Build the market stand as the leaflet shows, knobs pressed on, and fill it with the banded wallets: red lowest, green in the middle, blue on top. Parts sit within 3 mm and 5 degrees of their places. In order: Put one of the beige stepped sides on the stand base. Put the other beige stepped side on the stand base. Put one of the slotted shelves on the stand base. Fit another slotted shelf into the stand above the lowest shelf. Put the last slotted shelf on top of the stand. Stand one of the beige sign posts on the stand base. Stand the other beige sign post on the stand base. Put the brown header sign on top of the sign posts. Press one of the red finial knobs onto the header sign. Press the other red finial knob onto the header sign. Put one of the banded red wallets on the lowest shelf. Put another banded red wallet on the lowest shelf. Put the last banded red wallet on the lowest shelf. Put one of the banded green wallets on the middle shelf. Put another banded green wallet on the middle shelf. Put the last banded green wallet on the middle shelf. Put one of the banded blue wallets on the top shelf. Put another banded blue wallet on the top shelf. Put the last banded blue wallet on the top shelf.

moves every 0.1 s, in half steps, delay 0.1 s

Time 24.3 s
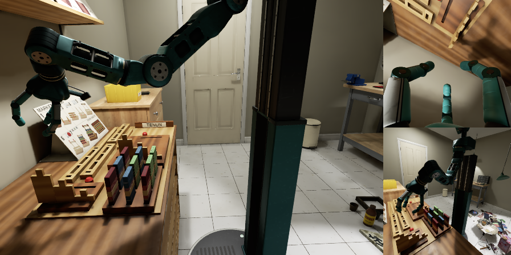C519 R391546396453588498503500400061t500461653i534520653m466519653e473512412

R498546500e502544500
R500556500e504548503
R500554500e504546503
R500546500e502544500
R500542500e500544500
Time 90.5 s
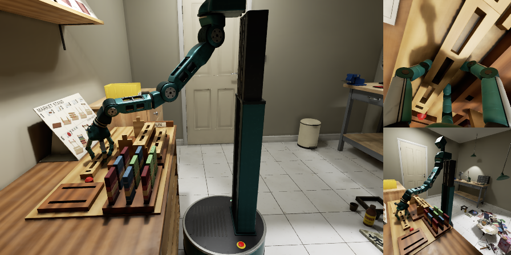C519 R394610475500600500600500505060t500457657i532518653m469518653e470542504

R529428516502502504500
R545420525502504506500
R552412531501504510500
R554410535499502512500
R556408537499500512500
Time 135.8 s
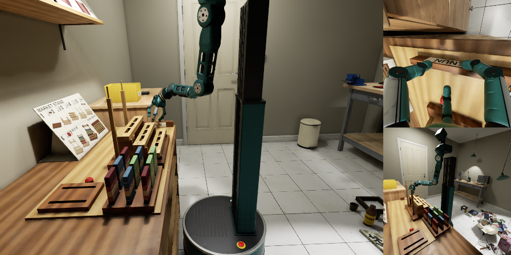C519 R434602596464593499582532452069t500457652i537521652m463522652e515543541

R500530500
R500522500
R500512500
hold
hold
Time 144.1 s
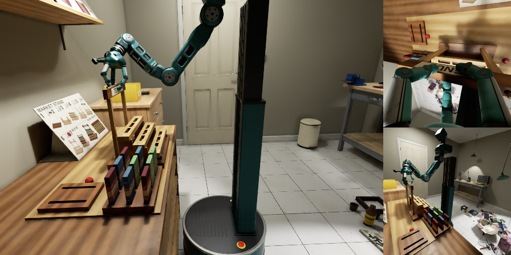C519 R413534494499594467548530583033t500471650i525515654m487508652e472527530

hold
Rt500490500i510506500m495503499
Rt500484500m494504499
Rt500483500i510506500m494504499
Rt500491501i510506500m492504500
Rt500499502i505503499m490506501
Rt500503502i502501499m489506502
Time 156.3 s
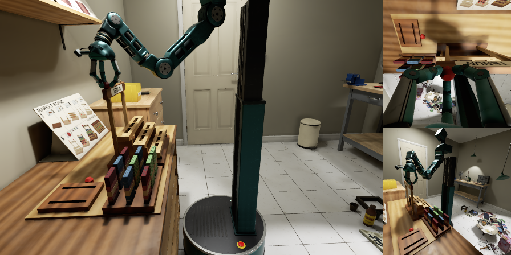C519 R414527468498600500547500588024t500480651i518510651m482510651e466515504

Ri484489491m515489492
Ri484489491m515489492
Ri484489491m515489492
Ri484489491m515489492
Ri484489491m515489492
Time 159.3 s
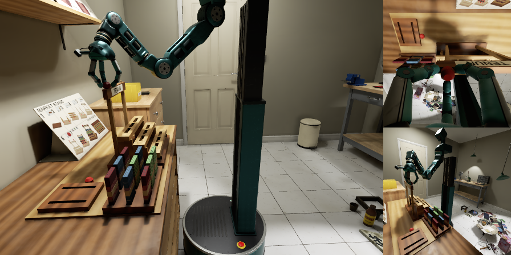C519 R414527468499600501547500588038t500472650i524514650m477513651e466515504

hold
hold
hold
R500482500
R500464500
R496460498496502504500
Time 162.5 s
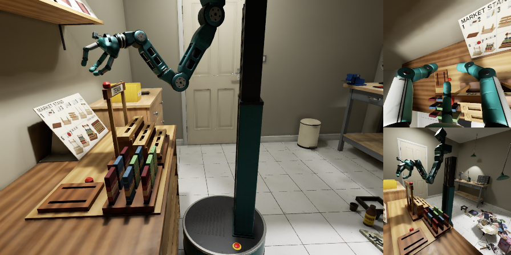C519 R396512481436570469547568556046t500469652i527516652m473516652e483533522

B500500435
R498500502 B500500430
B499500426
B499500422
B500500419
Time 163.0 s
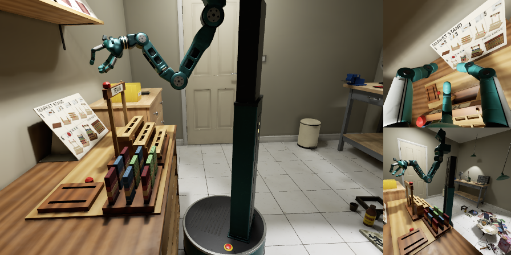C519 R388512520430570486560568543046t500469652i527516652m473516652e483533537

B500500418
B499500416
B499500415
B500500415
B500500417
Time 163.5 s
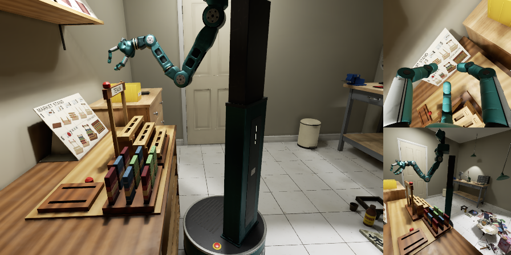C519 R393512568429570508570568522046t500469652i527516652m473516652e489533555

B499500418
B499500420
B500500422
B500500427
B500500431
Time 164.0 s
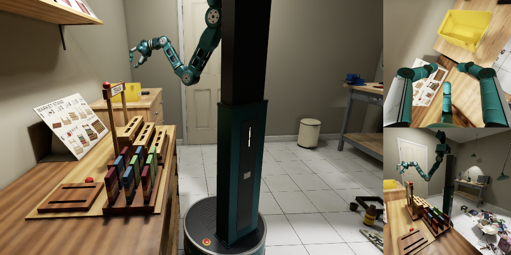C519 R412512612435570529573568500046t500469652i527516652m473516652e499533571

B499500436
B499500441
B500500447
B500500454
R498500499 B500500461
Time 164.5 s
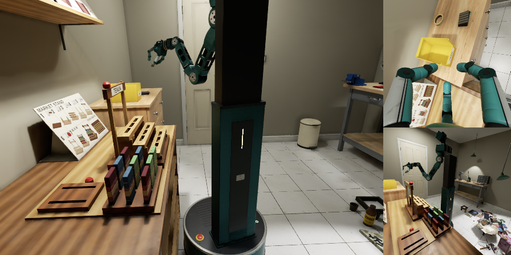C519 R435512640443570543571568483046t500469652i527516652m473516652e510533581

B500500468
B500500475
R498500499 B500500483
R497500497 B500500490
B498500497
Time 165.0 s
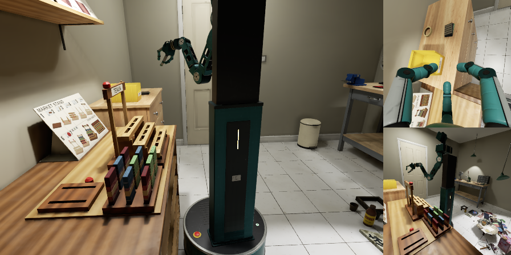C519 R447512652448570549569568475046t500469652i527516652m473516652e516533584

B491500500
B480500501
B469500500
B459500500
B450500500
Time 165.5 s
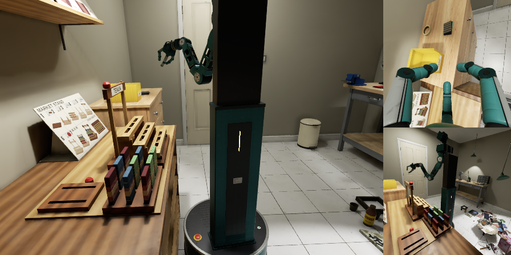C519 R449513646449571549569568475046t500469652i527516652m473516652e517533577

B443500500
B438500500
B435500500
B433500500
B433500500
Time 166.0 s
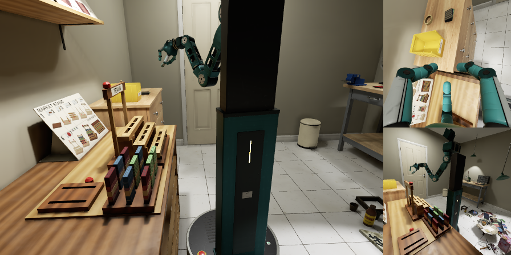C519 R454512615449570549569568475046t500469652i527516652m473516652e522533546

B435500500
B439500500
B444500500
B452500500
R500502506 B461500500
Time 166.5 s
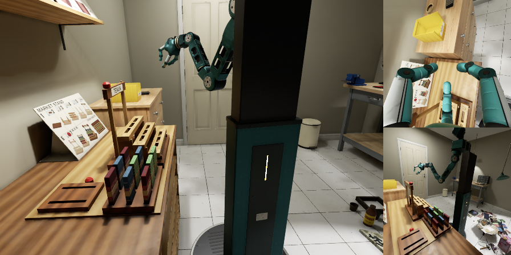C519 R460511580449570550569568475046t500469652i527516652m473516652e528533513

B471500500
B481500500
hold
B499500503
B501500509
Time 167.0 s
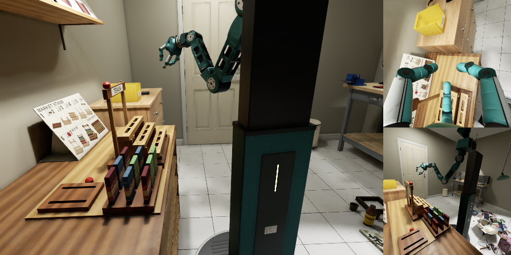C519 R463511567449570550569568475046t500469652i527516652m473516652e531533499

B501500517
B502500523
R498498493 B502500529
B501500535
B501500541
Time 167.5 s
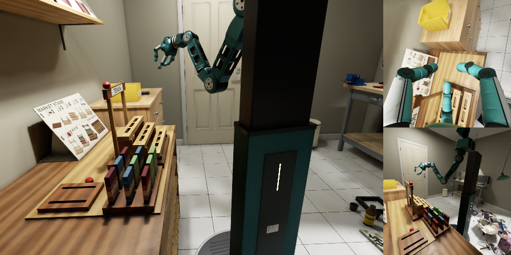C519 R455512561446570546570568479046t500469652i527516652m473516652e527533498

B502500547
B503500552
R498500499 B503500557
B503500562
B503500566
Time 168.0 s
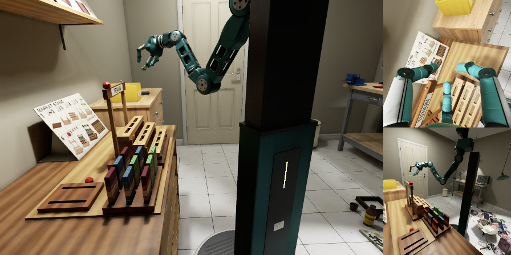C519 R435512542438570535573568492046t500469652i527516652m473516652e517533492

B503500570
B504500574
R501500498 B504500577
B504500580
B504500582
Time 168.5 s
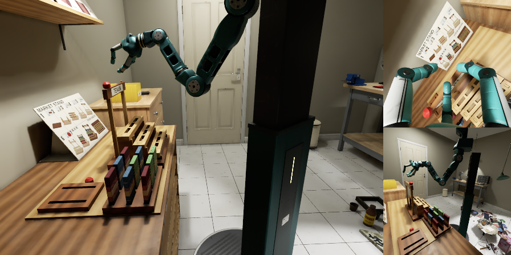C519 R413512507431570518572568512046t500469652i527516652m473516652e506533481

B504500584
B504500586
B504500586
B504500586
B504500587
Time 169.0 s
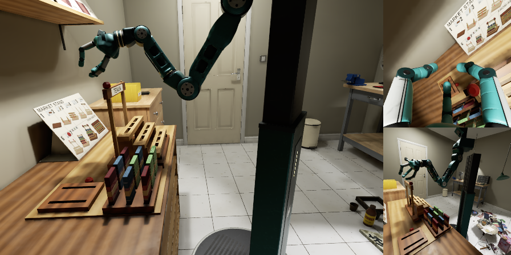C519 R401512460429570496565568534046t500469652i527516652m473516652e497533464

B504500585
B504500584
B504500582
B504500581
B504500578
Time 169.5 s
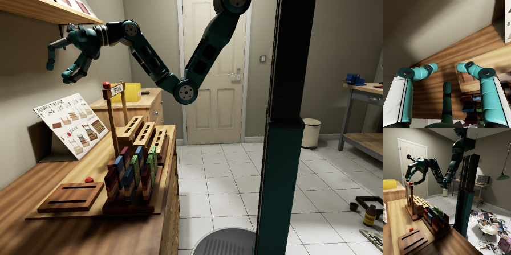C519 R403512412434570474551568552046t500469652i527516652m473516652e493533446

B504500575
B503500571
B503500567
B503500561
B503500557
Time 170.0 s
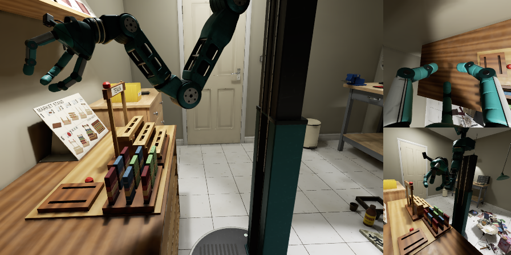C519 R418512372443570457535568564046t500469652i527516652m473516652e495533429

B503500552
R498500502 B503500546
B502500540
B501500535
B501500529
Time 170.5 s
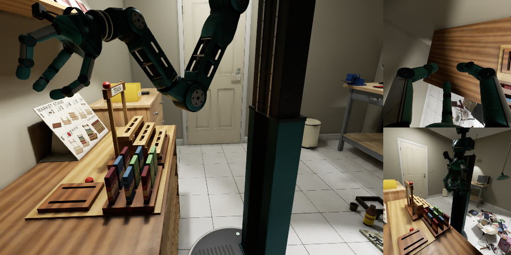C519 R433512348452570447523568570046t500469652i527516652m473516652e499533419

R501498503 B502500522
B501500515
R497500503 B500500509
hold
hold
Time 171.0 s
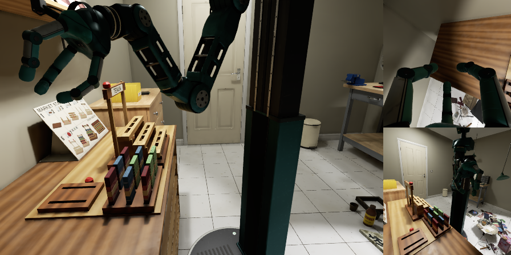C519 R441512339457570444517568571046t500469652i527516652m473516652e501533415

R492514514503502497500t500501500m501499500 B500500500
R480530529505506493500i499500500
R473544541506510490500t500507498i492495497m508495497
R466552551510512487500t500502500i499499500m502499500
R462562562510514485500t500503499i497498499m503498499
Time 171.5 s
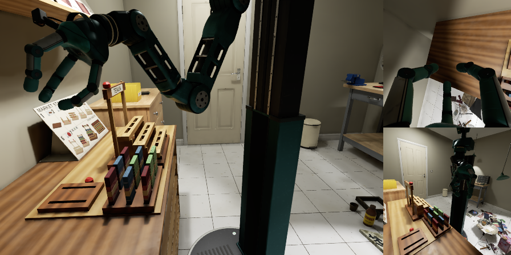C519 R437517344458574447523565573040t500472652i525514652m476514652e501534418

R458570572511516483500t500508497i490494496m510494496
R459574576514518482500t500501500i499500500m501499500
R456574577514518482500t500496502i503502502m496502502
R453574578511516483500
R455576579511516483500
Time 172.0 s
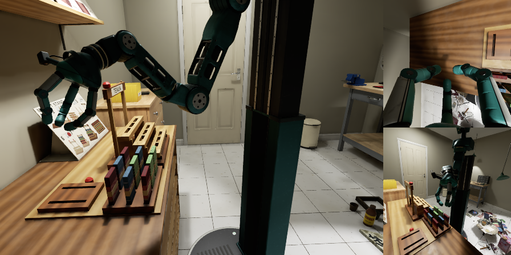C519 R427536364464585462543551574032t500475651i521512651m480512651e500536426

R455576579513518484500
R456574577513518484500
R458574578513516484500
R460574579511516483500
R463576582511516483500
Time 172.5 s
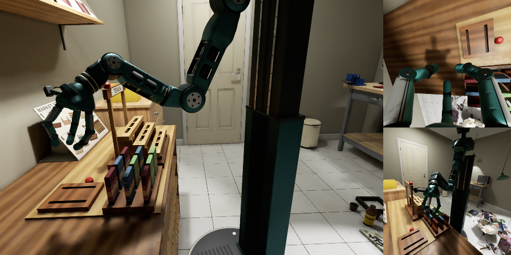C519 R415557386474594476561535571038t500472653i523514652m476514652e498536432

R463576582513516484500
R462572584513518484500
R463568586513518484500
R465564587511518483500
R467562586511516483500
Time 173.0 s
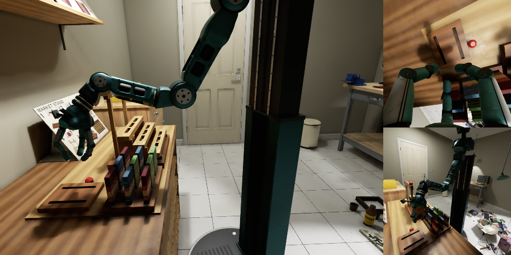C519 R405577409487599490576516563038t500472653i523514652m476514652e490533437

R475558578510516485500
R481552568509514489500
R488548547507508494500
R493542529505504498500
R498524514503502499500
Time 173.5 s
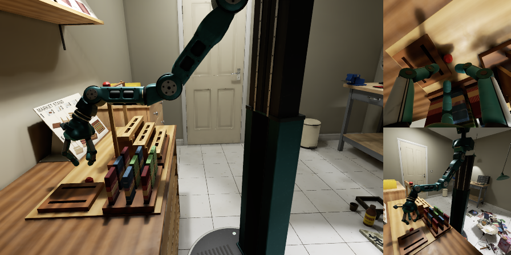C519 R399593428499600499585501553038t500472653i523514652m476514652e480527442

R500508504
hold
hold
hold
R500510500e500510500
R500526500e500526500
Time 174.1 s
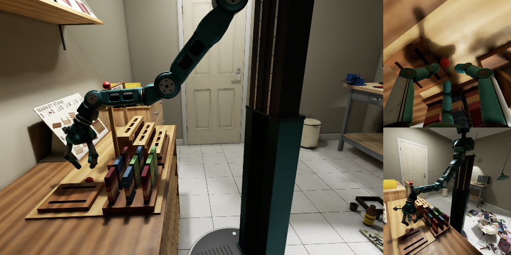C519 R399596430500600500585500553038t500472653i523514652m476514652e479526442

R500536500e500538500
R500532500e500536500
R500520500e500524500
hold
hold
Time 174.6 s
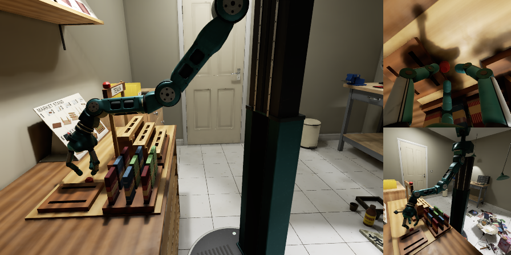C519 R399603430500600500585500553038t500472653i523514652m476514652e479533442

hold
hold
hold
R499522497
R498542495
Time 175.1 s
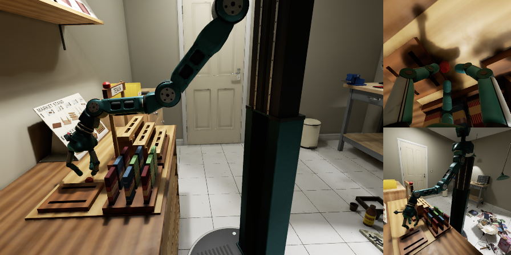C519 R399604430500600500585500553038t500472653i523514652m476514652e479533442

R498542495
R499530497
R500518500
R500506500500502500500
hold
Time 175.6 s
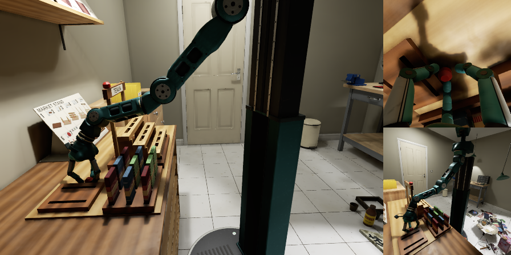C519 R399612429500600500585500553038t500472653i523514652m477513652e475530442

hold
Rm499501501
hold
Rt500506500i496498500m504498500
Rt500511500i491495500m509495500
Rt500511500i490494500m510494500
Rt500501499i498499499m503498498
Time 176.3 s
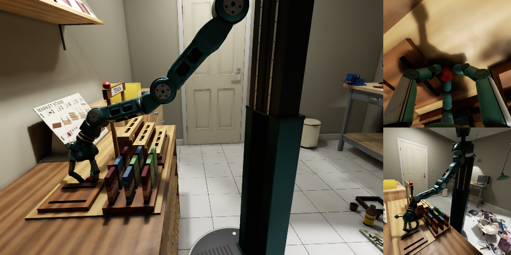C519 R399612429500600500585500552028t500478653i518511652m480512653e475530442

Rt500506495i495497495m510494493
Rt500512493i489494492m517490489
Rt500514493i488493493m518490490
hold
Rt500509496i495497498m511493494
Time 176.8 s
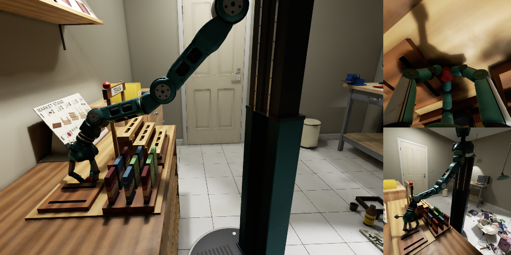C519 R399612429500600500585500552024t500478652i515509650m481511652e475530442

hold
hold
R500496500m511493494
R500482500e500482500
R502466501e498462499
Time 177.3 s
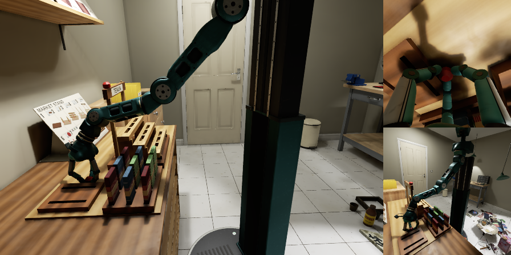C519 R399611429500600500585500552025t500478652i516509650m481511652e476530442

R500452500e500454500
R502448501e503460499
R500452500e503460499
R500462500e496456499
R500478500i496497498m511492494e494464500
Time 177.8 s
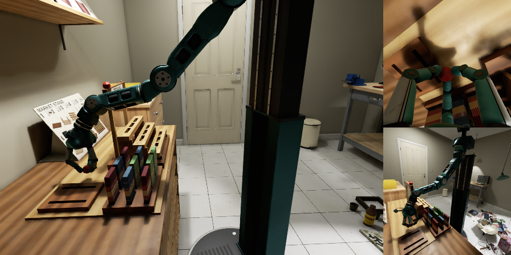C519 R399599429500600500586500552025t500478652i516509650m481511651e476520442

Rm511492494
Rm511492494
Rm511492494
R500500500m511492494
Rm511492494
R496486505503500499500m511492494
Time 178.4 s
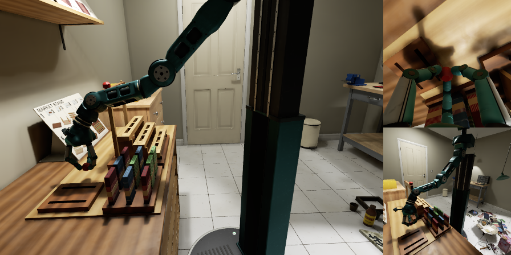C519 R399597429500600500585500552025t500478652i516509650m481511651e475515442

R490466513503502499500m511492494
R487448527505508498500m511492494
R485434542505512498500i496497498m511491494
R482420555505514498500t500510496i495497498m512491494
R481414568506516496500t500512495i493496497m514490493
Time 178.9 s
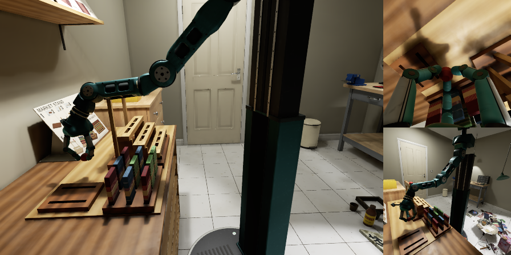C519 R397587435501600503588497548025t500478652i516509650m481511651e476516443

R481412579506518496500t500513494i491495496m516489491
R480416587504516495500t500514493i491494495m516488490
R482420592501514496500m516488490
R485422595499514497500t500511495i494496497m514490492
R492424594498512499500t500509496i497498499m511491494
